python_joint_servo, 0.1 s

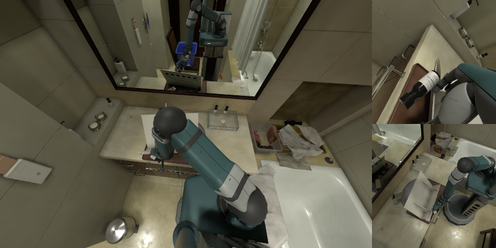R joints -59 55 119 -31 -20, 307 417 899, 19 -8 -98, 26 97 -3, 44, tips 15 6 124, 15 86 126, 6 44 74. Torso joints 813. Base. Head 8 55. Camera 11 183 1755, 57 8 -82, 14 -99 0
arm.servo_j([-1.030, 0.967, 2.071, -0.540, -0.351])
arm.gripper.move(0.044)
arm.move_thumb(0.015, 0.006, 0.124)
arm.move_index(0.015, 0.086, 0.126)
arm.move_middle(0.006, 0.044, 0.074)
torso.move(0.813)
base.move(0.000, 0.000, 0.000)
head.move(0.140, 0.959)

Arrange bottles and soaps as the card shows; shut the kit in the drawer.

arm.servo_j([-1.029, 0.968, 2.070, -0.538, -0.351])
arm.gripper.move(0.043)
arm.move_middle(0.006, 0.043, 0.073)
head.move(0.140, 0.957)
